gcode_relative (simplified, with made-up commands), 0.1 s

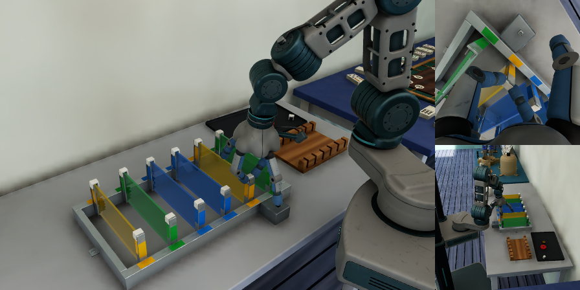R 416 48 110, 10 -4 -99, 36 93 0, 11, tips 0 -16 155, 98 0 155, 0 15 156, -97 0 156. Base. Camera 101 764 692, 42 -73 -54, -86 -51 2

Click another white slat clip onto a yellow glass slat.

G91 G1 X0.0 Y0.0 Z0.0 A0.0 B0.0 C0.0 S11.4
M100 (thumb) 0.0 -4.0 1.0
M100 (middle) 0.0 4.4 1.1
